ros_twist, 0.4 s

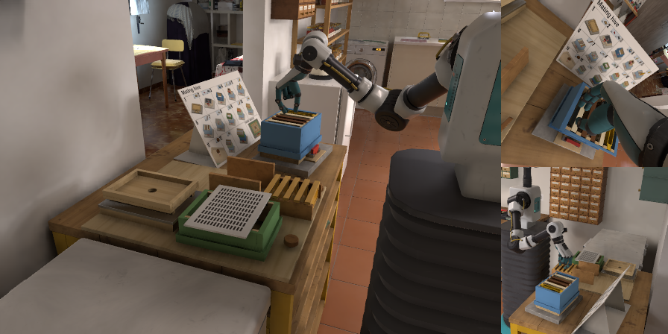R 479 -454 217, -19 -1 -98, 97 -17 -18, 21, tips 15 29 125, 24 64 126, 6 65 125, -10 40 66, -22 39 60. Base. Camera 181 759 572, 31 -85 -42, -94 -34 1

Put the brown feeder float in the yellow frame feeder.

twist: {linear: {x: -0.025, y: 0.074, z: -0.038}, angular: {x: 0.03, y: 0.00, z: 0.71}}
gripper: {position: 0.020}
thumb: {thumb_x: 0.000, thumb_y: 0.000, thumb_z: 0.000}
index: {index_x: 0.000, index_y: 0.000, index_z: 0.000}
middle: {middle_x: 0.000, middle_y: 0.000, middle_z: 0.000}
ring: {ring_x: 0.000, ring_y: 0.000, ring_z: 0.000}
little: {little_x: 0.000, little_y: 0.000, little_z: 0.000}
cmd_vel: {linear: {x: 0.000, y: 0.000}, angular: {z: 0.000}}
